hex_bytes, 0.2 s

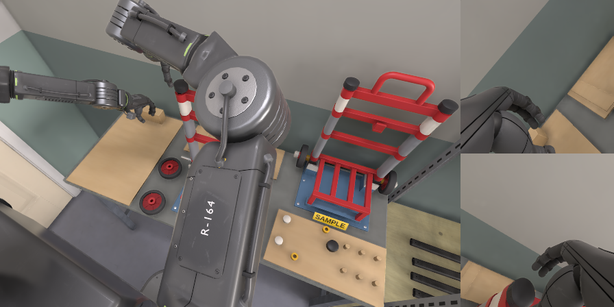R -129 406 514, -2 100 1, 59 1 81, 50, tips 13 8 105, 20 71 106, 6 70 106, -8 34 55, -18 32 49. L -302 662 615, -2 100 4, -52 2 -85, 29, tips 12 -18 105, 20 -60 105, 6 -61 106, -8 -34 55, -18 -33 50. Base. Camera 890, 0 83 56, 100 0 0

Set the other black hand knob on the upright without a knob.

6D77DC6A07FD7FF78E6258008008008008008008008008008008008007FC7FF80D800800800800800800A26800800800800800800800800800800800800800800800800800800
